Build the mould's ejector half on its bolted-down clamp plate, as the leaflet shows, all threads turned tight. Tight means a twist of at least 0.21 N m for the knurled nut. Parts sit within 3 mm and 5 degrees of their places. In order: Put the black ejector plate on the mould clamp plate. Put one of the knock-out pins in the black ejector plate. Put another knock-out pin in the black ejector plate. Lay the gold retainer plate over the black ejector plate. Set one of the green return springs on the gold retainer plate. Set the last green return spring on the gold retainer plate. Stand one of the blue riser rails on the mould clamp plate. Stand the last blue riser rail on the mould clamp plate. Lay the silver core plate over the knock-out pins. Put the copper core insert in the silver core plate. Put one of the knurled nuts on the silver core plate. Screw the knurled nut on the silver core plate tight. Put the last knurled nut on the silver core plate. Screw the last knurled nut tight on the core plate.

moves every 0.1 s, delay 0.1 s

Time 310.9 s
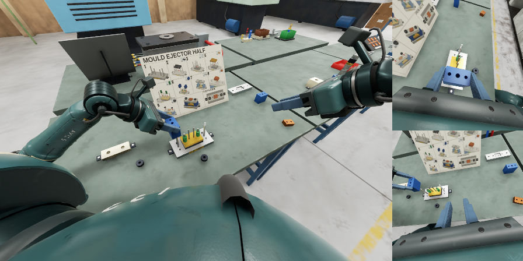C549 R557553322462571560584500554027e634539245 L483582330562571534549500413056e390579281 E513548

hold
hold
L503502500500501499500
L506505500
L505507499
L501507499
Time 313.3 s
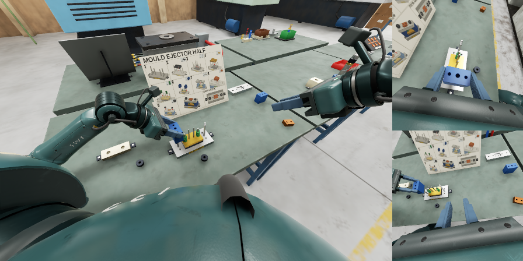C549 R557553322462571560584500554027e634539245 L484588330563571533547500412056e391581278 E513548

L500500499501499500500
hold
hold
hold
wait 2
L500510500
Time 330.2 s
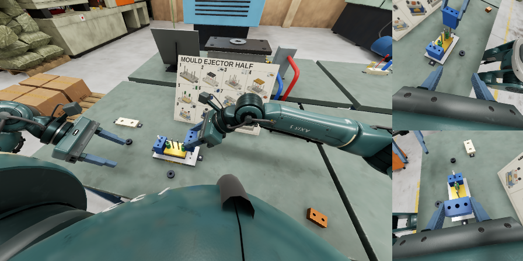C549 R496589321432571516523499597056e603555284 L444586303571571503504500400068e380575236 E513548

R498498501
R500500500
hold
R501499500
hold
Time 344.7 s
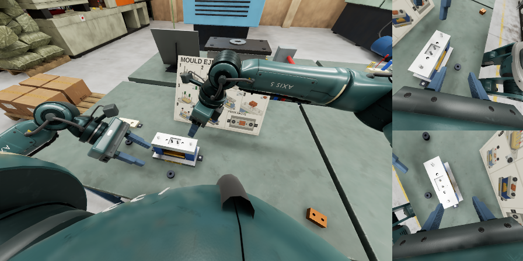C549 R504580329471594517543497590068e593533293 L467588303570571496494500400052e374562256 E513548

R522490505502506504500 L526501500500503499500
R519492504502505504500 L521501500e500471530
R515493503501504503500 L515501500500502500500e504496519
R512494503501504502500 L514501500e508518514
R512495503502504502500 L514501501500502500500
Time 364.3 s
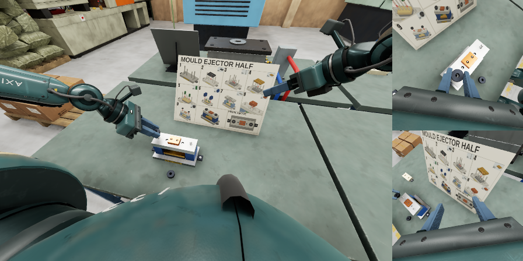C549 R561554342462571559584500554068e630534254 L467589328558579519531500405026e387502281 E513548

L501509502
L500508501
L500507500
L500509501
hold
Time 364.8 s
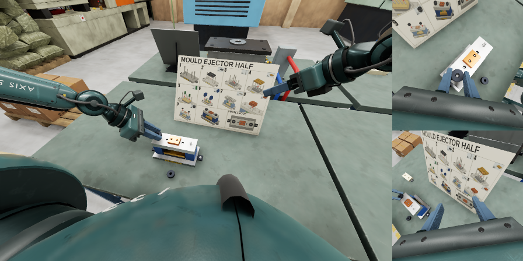C549 R561554342462571559584500554068e630534254 L468594328558579518530500405026e388503284 E513548

hold
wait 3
L500502501501500500518
hold
hold
hold
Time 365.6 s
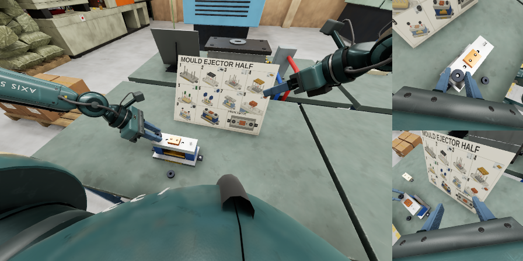C549 R561554342462571559584500554068e630534254 L468594328559579519530500405042e388503284 E513548

hold
hold
L500500500499500503500
L499500500498500507500
L499499500497500510500
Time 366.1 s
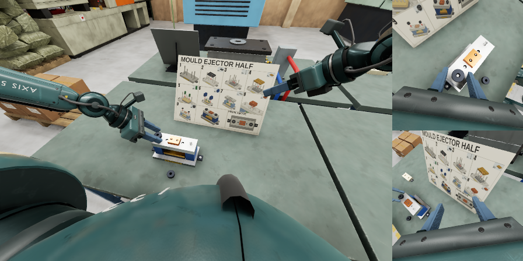C549 R561553342462571559584500554068e630534254 L468594328556581518530500405044e392499286 E513548

L499499500496499513500
L499499500495499516500
L499498500495500516500e538476510
L498498500495500516500e530484508
L498498499495500516500e521493509
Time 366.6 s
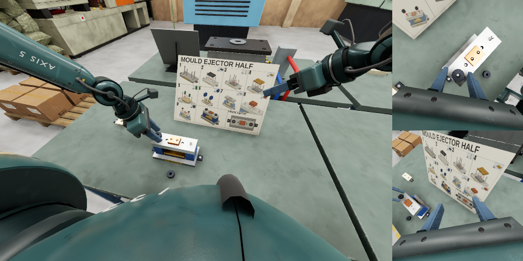C549 R561554342462571559584500554068e630534254 L467593328532594511531501405044e411485292 E513548

L498498499495500516500e511502511
L498498500495500516500e506507512
L498497500496500514500e505508512
L498498500497500511500e504508511
L499499500498500507500
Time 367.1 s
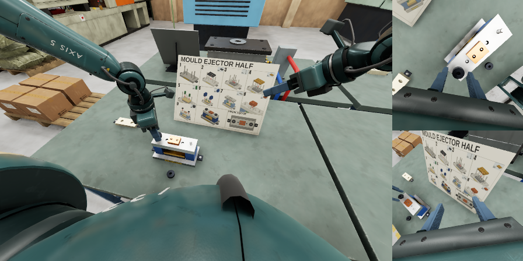C549 R561553342462571559584500554068e630534254 L467592327504600502531501405044e416488299 E513548

hold
hold
Le496503500
hold
L500500500
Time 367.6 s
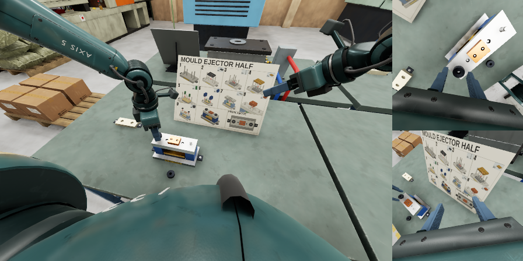C549 R561554342462571559584500554068e630534254 L466592327500600501531501405044e416488299 E513548

hold
hold
L501507499500500499493e496507505
L502513499500500498460e493514509
L501510499500500499461e495510506
L500503500
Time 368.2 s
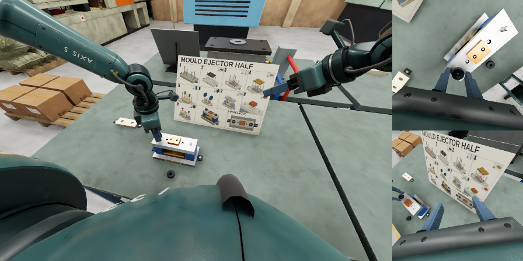C549 R561554342462571559584500554068e630534254 L467596327501600501531500405027e414492302 E513548

hold
L500501501500504500490
L500501500500523500500e482520504
L500501501500542500500e475529505
L500501501500551500500
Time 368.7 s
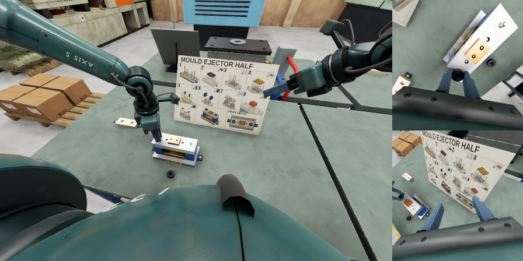C549 R561554342462571559584500554068e630534254 L467596327501600500507500400026e408499303 E513548

L500501501501553500500
L500501501501553500500
L500501501501553500500e493510501
L500501501501553500500
L499501501501553500500e497504500
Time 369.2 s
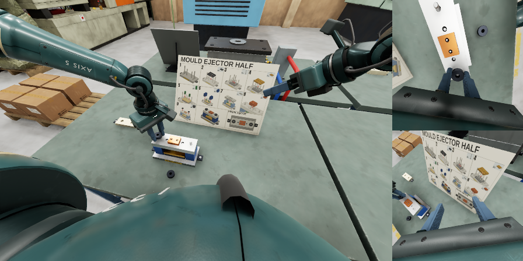C549 R561553342462571559584500554068e630534254 L467595327501600500420501440026e405504304 E513548

L499501501501553499500
L499500501501554500500
L499500501501554500500
L499500501501553500500
L499500501501553500500
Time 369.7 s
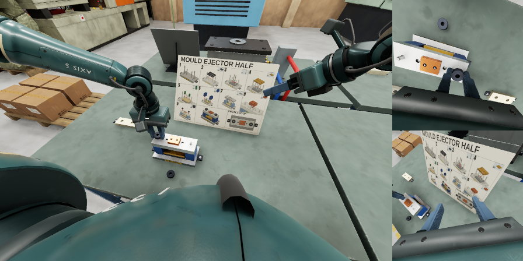C549 R561553342462571559584500554068e630534254 L467596327501600500407501536026e403506304 E513548

L499500501500546500510e495507501
L499500501500509500508
L499500501500470500500
L500500499500453500500
L501500500500449500500
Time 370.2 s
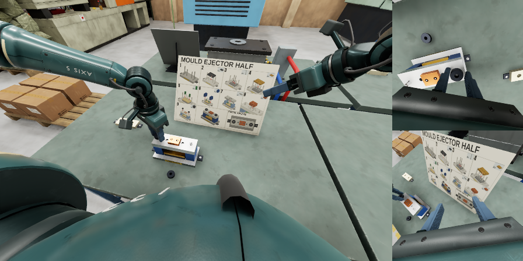C549 R561554342462571559584500554068e630534254 L467596327501600500414501550034e403507304 E513548

L500500500500449500500e503495499
L500500500500449500500
L500500500500449500500
L500500500500449500500
L500500500499449500500
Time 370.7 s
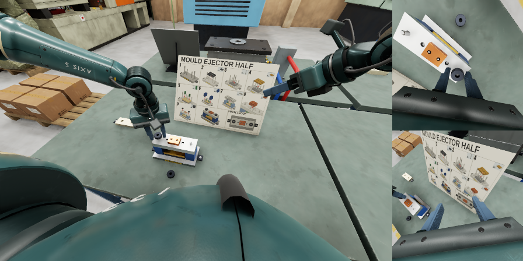C549 R561553342462571559584500554068e630534254 L467596327501600501410501456034e406502303 E513548

L500500500499449499500e503495499
L500500500500449500500
L500500500500449500500e504495499
L500500500500449500500e498502500
L500500500500449500500
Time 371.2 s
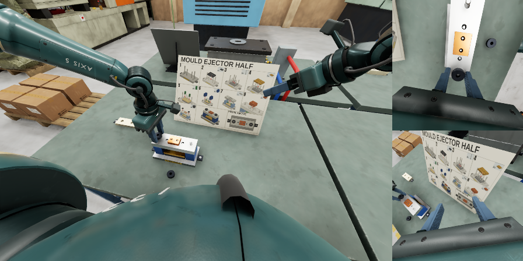C549 R561554342462571559584500554068e630534254 L467596327501600501486501401034e407500303 E513548

L500500499499449500500e502498500
L500500500500449500500e497503500
L500500500500449500500
L500500500499449500500e502497500
L500499500500449500500e498503500
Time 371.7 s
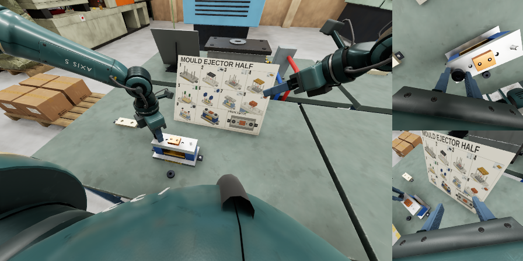C549 R561554342462571559584500554068e630534254 L467596327501600500574499433034e408499303 E513548

L500500500500449500500
L500501500499449500500e502497500
L500500500500449500500e497502500
L500500500500449500500
L500500500499449500500e500501500
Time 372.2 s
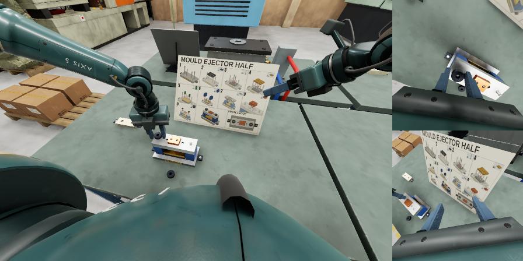C549 R561554342462571559584500554068e630534254 L467596327501600501597498524034e407500303 E513548

L501500500500449500500e498503501
L500500500500449500500
L499500500499449500500
L500500500499449500500e507492499
L501500500500449500500e505494499
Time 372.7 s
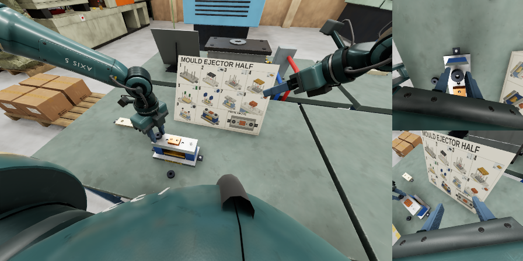C549 R561554342462571559584500554068e630534254 L467596327501600500534499594034e409498303 E513548

L500500500500453500500
L500500500500471500500
L500500500500490500500
hold
hold
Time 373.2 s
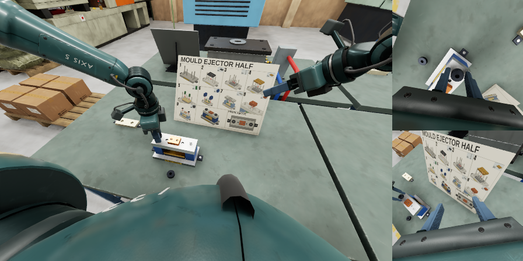C549 R561554342462571559584500554068e630534254 L467596327501600501480499598034e411496302 E513548

L500499500500523500483e493508501
L500500500500547500500
L499501501500554500500
L500501501501554500500
L499501501501555500500e491511501
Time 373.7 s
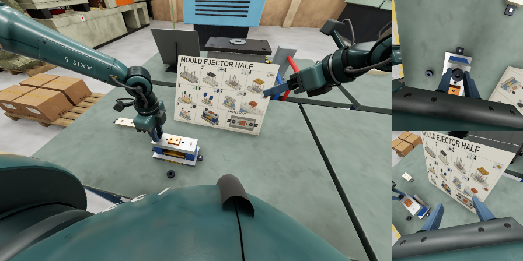C549 R561554342462571559584500554068e630534254 L467596327501600500544499590027e407500303 E513548

L499501501501555500500
L499501501501554500500
L499500501501555500500e494509501
L499500501501555500500
L499500501501554500500
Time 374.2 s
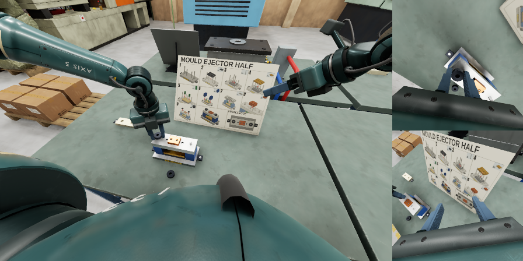C549 R561554342462571559584500554068e630534254 L467596327501600500600499507027e404505304 E513548

L499500501501555500500e495508500
L499500501501555500500
L499500501501555500500
L499500501501555500500e495507500
L499500501501555500500
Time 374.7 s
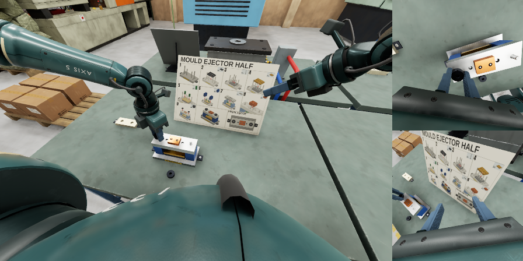C549 R561553342462571559584500554068e630534254 L467596327501600500556500417027e402508304 E513548

L499500501501555500500e501497499
L499500501501555500500
L499500501501555500500
L499500501501554500500
L499500501501554500500
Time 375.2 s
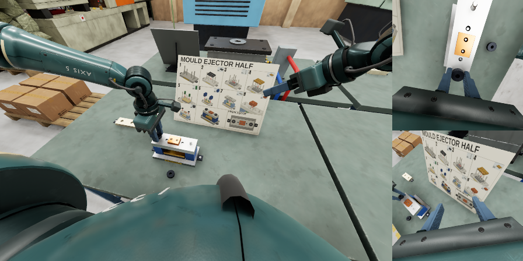C549 R561553342462571559584500554068e630534254 L467596327501600500456501410027e402509304 E513548

L499500501501555500500e503496500
L499500501501555500500
L499500501501554500500
L499500501501547500510
L499500501501509500507
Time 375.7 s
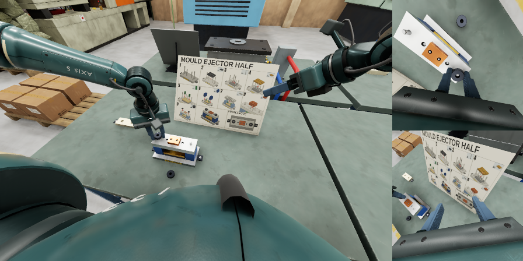C549 R561554342462571559584500554068e630534254 L467596327501600500400501491027e402509304 E513548

L500500501500468499500e499499499
L500500500500450499500
L500500500500447500500
L501500499500446500500
L500500500500446500500e503495499
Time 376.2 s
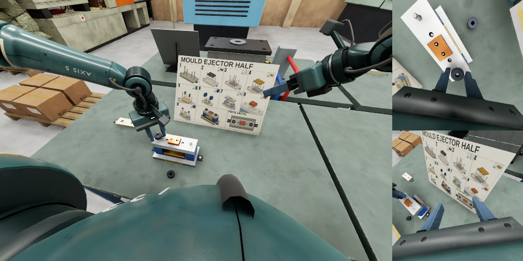C549 R561554342462571559584500554068e630534254 L467596327501600501427502432034e404506304 E513548

L500500500499446500500
L500500500499446500500
L500499500500446500500
L500500500500446500500e504494499
L500500500500447500500
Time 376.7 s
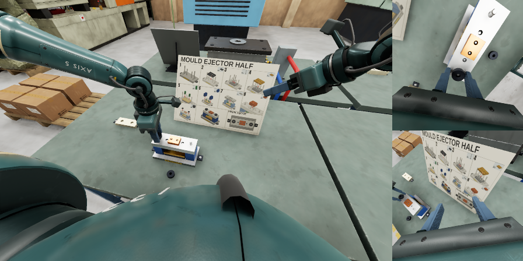C549 R561553342462571559584500554068e630534254 L467596327501600501521501402034e406502303 E513548

L500500500499447500500
L501500500500446500500e504494500
L500500500500446500500e498502500
L500500499500446500500
L500500500499446500500e502497500
